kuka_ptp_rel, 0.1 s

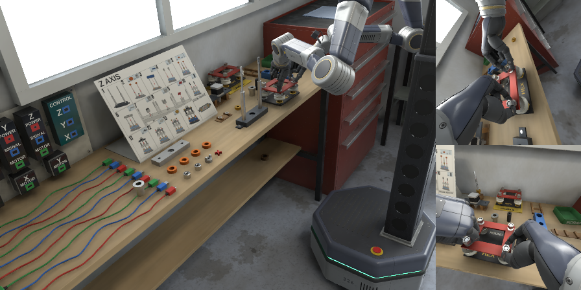R joints -24 -9 -14 103 -14 -49 62, 390 44 80, 8 52 -85, 99 -16 -1, 4, tips 14 33 124, 16 60 126, 7 44 69, -10 40 61, -21 40 55. L joints -93 -40 67 107 53 -53 -49, 394 151 80, 22 9 -97, -34 94 0, 5, tips 16 -33 124, 16 -60 125, 7 -44 69, -10 -40 61, -21 -40 55. Torso joints 669. Base. Camera -336 1414 698, 56 -65 -51, -79 -61 -8

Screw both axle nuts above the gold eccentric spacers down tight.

R: PTP_REL {A1 -0.28, A2 0.32, A3 -1.61, A4 -0.34, A5 -3.75, A6 -1.89, A7 5.64}
R: GRIP(0.0)
R: SET_middle({middle_x 0.0, middle_y 0.1, middle_z -1.4})
R: SET_ring({ring_x 0.1, ring_y 0.5, ring_z -1.5})
L: PTP_REL {A1 -1.28, A2 -0.83, A3 0.96, A4 -1.02, A5 3.14, A6 -0.56, A7 -3.45}
L: GRIP(0.0)
